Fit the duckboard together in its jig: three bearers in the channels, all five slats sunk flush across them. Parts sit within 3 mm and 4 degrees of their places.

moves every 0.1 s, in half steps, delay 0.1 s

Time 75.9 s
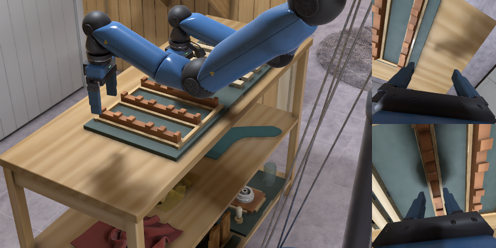C532 R492729675498600502449501414044e565685642 L441706602500600500471500404094e508664561

R562492566498500498500
R573504580
R575508586498500498500
R573510582
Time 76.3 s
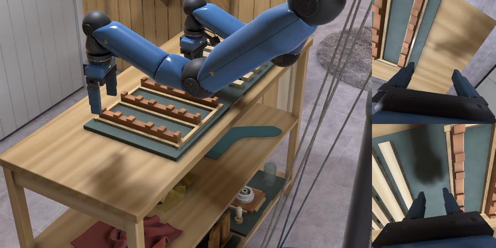C532 R506727690498600501449500414044e570686645 L441706602500600500471500404094e508664561

R568510574500500498500
R553522557
R534532540502500498500
R517532521
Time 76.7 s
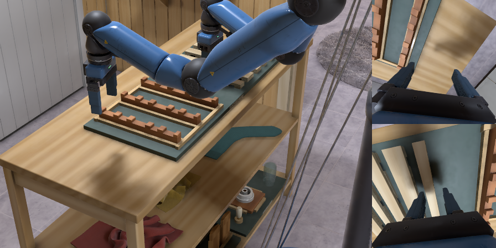C532 R519731705499600499449499414044e575687649 L441706602500600500471500404094e508664561

R506524508
R502512500
hold
hold
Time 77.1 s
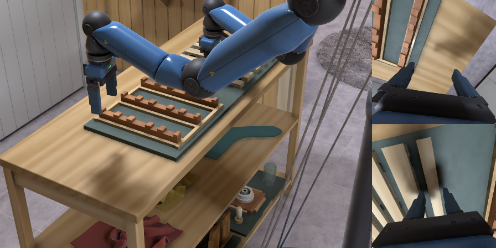C532 R520735707500600500449500414044e575687649 L441706602500600500471500404094e508664561

hold
hold
R498516500
R498532500
R500532500
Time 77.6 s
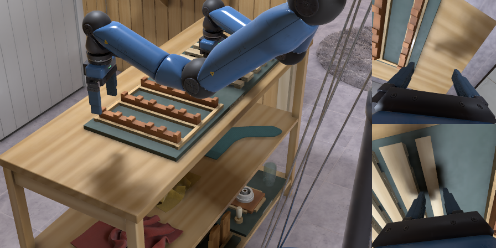C532 R520738707500600500449500414044e576687649 L441706602500600500471500404094e508664561

R500524500500500500460
R500514500500500500460
R500504500500500500460
R500500500500500500465
